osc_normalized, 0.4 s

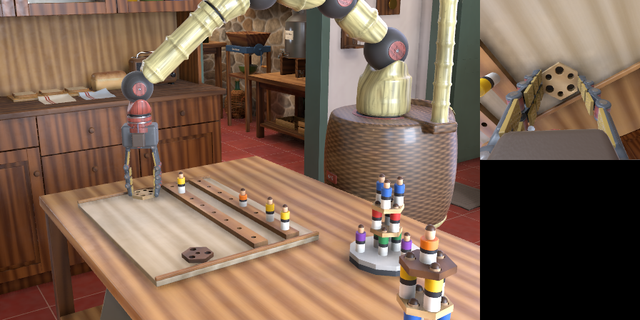R 769 -10 35, 0 0 -100, 96 -28 0, 57. Base. Camera 981 1478 537, -30 -91 -28, -95 32 -2

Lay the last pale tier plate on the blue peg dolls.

[-0.033, 0.047, 0.246, 0.000, 0.000, 0.000, 0.28, 0.000, 0.000, 0.000]
